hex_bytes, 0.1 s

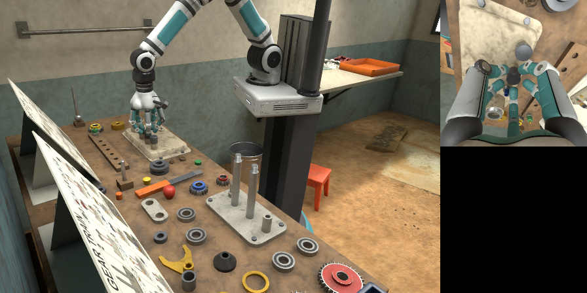R -253 483 1081, 0 100 0, -100 0 0, 37, tips 0 -27 146, 25 -8 147, 15 21 146, -16 22 147, -25 -8 147. Base. Camera 572, 2 45 89, 100 -4 0

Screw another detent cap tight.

800800800801801581C43800800800800800800800800800800800800800800800800800800
